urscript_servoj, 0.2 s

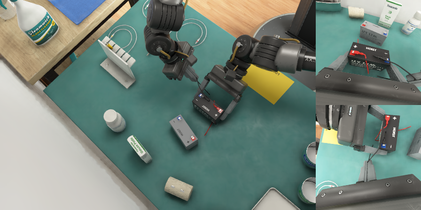R joints 93 6 -125 48 -47 50 37, 651 -87 877, -17 44 -88, 93 35 0, 0. L joints 66 8 -89 81 -32 -71 120, 683 10 852, 83 1 -55, 1 -100 0, 97. Torso joints 715. Camera 951 251 1831, -15 -35 -92, -69 71 -15
servoj([1.6271, 0.1101, -2.1880, 0.8313, -0.8146, 0.8640, 0.6377]) # right
rq_move(255) # right
servoj([1.1513, 0.1437, -1.5488, 1.4153, -0.5594, -1.2434, 2.0857]) # left
rq_move(30) # left
set_torso([0.715])

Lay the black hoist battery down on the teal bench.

servoj([1.6270, 0.1092, -2.1890, 0.8289, -0.8141, 0.8658, 0.6373]) # right
servoj([1.1478, 0.1420, -1.5375, 1.4058, -0.5678, -1.2343, 2.0820]) # left
rq_move(0) # left
